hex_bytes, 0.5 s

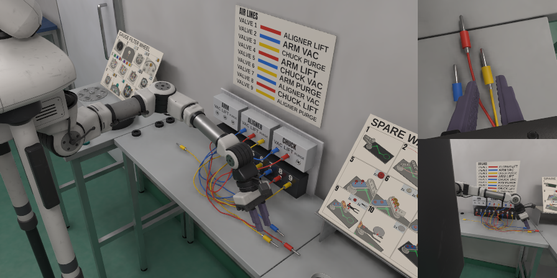R 157 865 840, 33 87 -37, -75 0 -67, 23. Camera 917, 0 55 83, 100 1 0

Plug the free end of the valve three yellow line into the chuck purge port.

7C280299C800800800D26
